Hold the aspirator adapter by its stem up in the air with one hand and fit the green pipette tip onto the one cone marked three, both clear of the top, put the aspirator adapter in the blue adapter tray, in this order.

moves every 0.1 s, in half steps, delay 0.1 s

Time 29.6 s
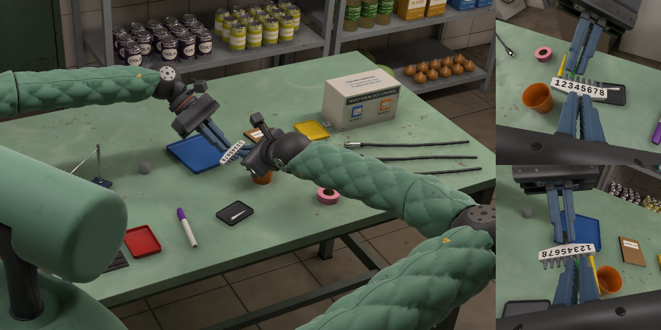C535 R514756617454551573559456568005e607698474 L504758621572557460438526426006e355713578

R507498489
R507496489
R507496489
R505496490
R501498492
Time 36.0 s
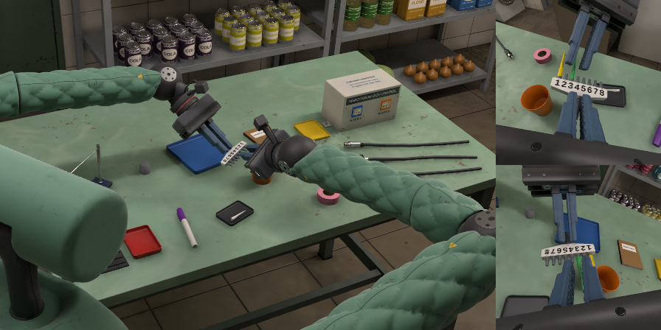C535 R516754614452548574557453568012e609698470 L504758621572557459438526426006e355713578

R531456442500500500518 L500496498
R528446450 L493496507498496502500
R524436460e515478463 L482498523496490504500
R512448473 L464498545492480505500
R506464482 L448500568487472507500
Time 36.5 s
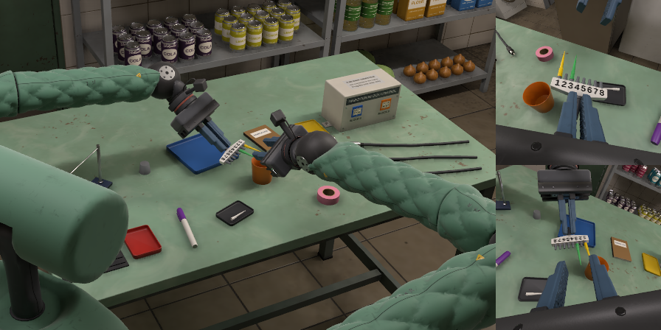C535 R523742602452548574557453567030e616691456 L502758623572557461440524424006e354713578

R499484492 L441500577485470509500e492498497
L439500579485468511500e494492497
R500498496 L439496579485468511500e496494498
L441502575485468511500e502500500
L443506575485468511500e510498503
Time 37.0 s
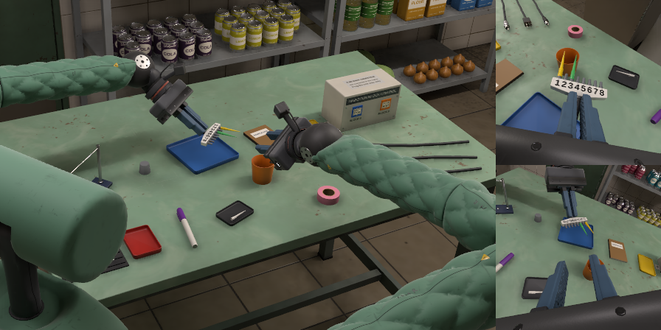C535 R524738600452548574557453567030e617689454 L488759642577559473461509408006e348711576

L450518570487470509500
L470550550491478507500
L494580524496488506500
L512576505498494502500
L512558497
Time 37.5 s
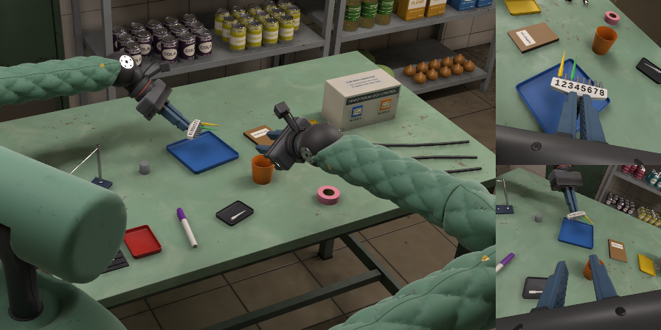C535 R524738600452548574557453568030e617689453 L478769658577562484481497402006e348713576

L508526495
hold
L500494496
R500498496
hold
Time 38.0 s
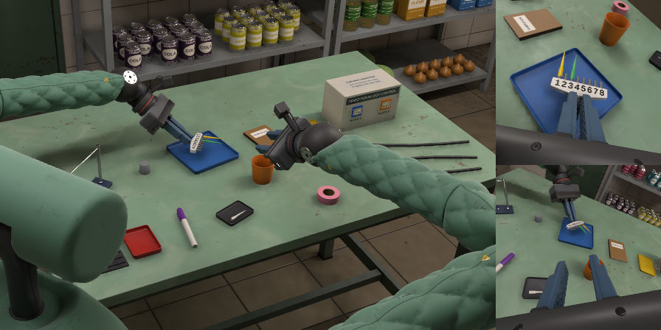C535 R524738600452548574557453567030e617689453 L479777658577562484483497402006e349717577

hold
R500498498
R500498498
hold
hold
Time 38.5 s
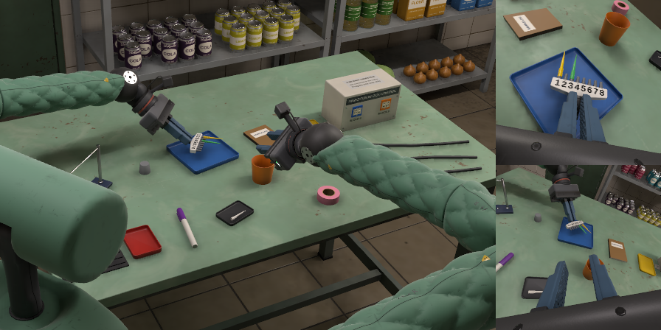C535 R525738601452548574557453568030e617689454 L479777658577562484483497402006e349717577

L502514500e533512511
L502532502500502502500
L504534502
L502522500
L500510498
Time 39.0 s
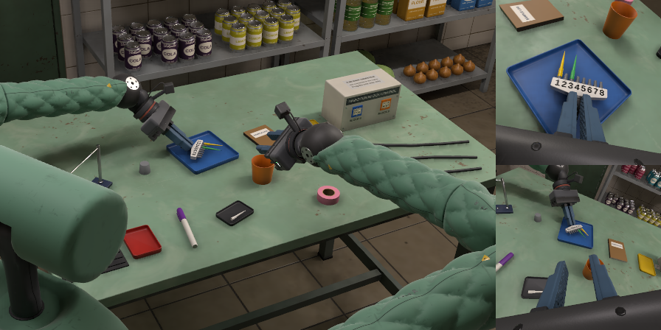C535 R525738601452548574557453568030e617689454 L480784659576562483482496402006e351719577

L498504496
hold
hold
L502496498
hold
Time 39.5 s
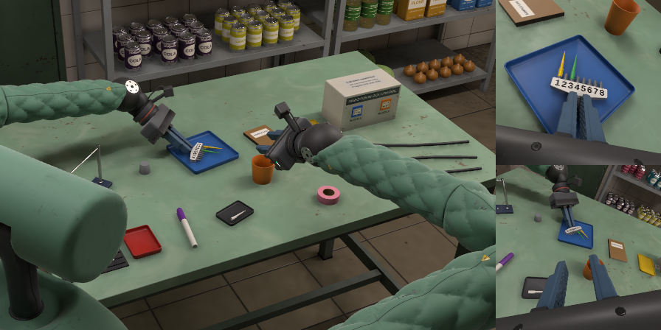C535 R525738600452548574557453567030e617689454 L479785659577562483482496402006e351720577

L500496498500500500520
hold
hold
hold
hold
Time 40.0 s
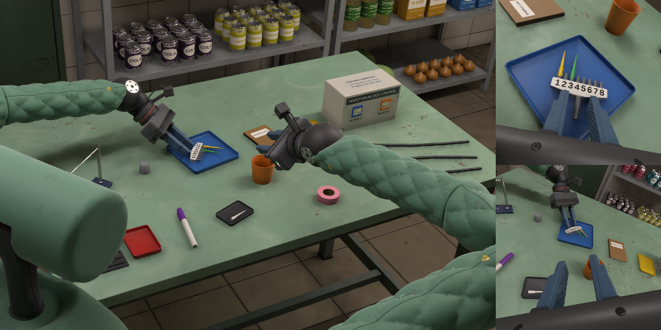C535 R525738601452548574557453568030e617689454 L479785659577562483482496402026e351720577

L498486498
L492472499
L480450502
L470430503
L455414506
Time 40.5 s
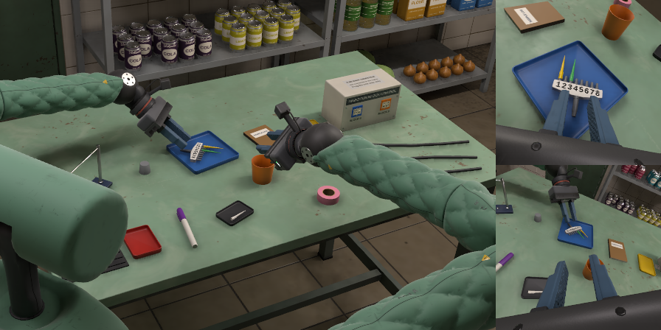C535 R525738601452548574557453568030e617689454 L476778659577562483482496402026e349718577

L449408508e488468495
L443408509e487464493
L447408508
L457428506
L474454504
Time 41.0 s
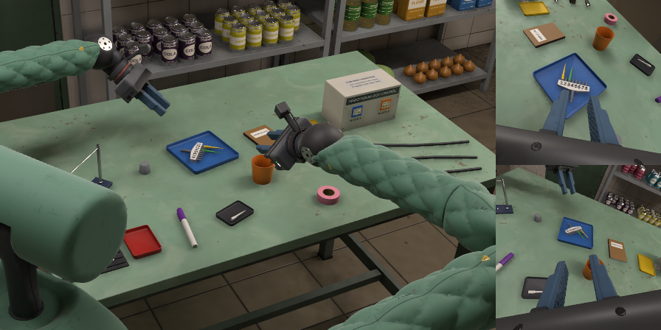C535 R525738600452548574557453567030e617689454 L463756662577562484482496402026e340708573

L490480501
L496490500
L500496496
hold
hold
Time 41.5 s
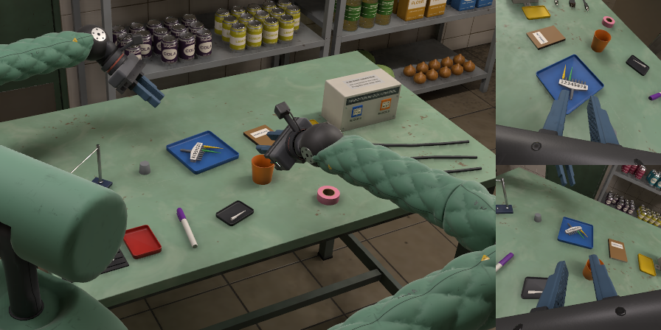C535 R525738601452548574557453568030e617689454 L460752663577562483482496402026e338706572

hold
L500496496
L500494496
hold
hold
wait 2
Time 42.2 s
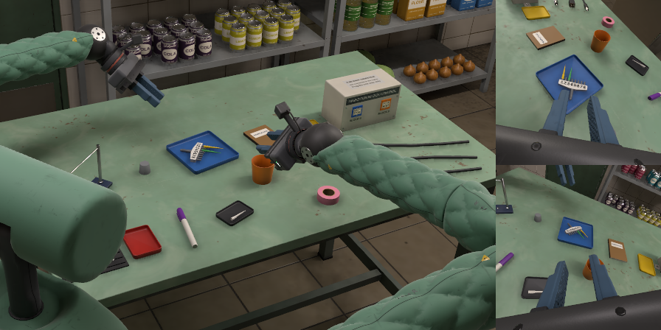C535 R525738601452548574557453568030e617689454 L460752663577562483482496402026e338706572

hold
hold
hold
hold
hold
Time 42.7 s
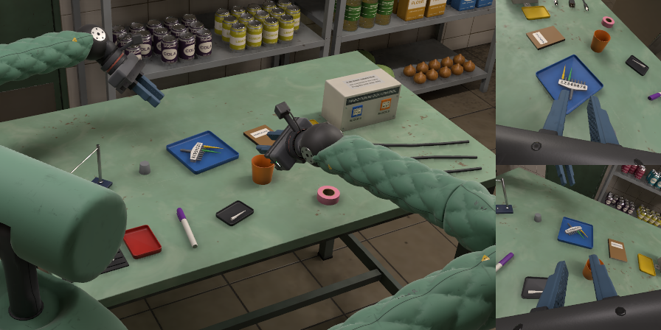C535 R525738601452548574557453567030e617689454 L460752663577562483482496402026e338706572

done
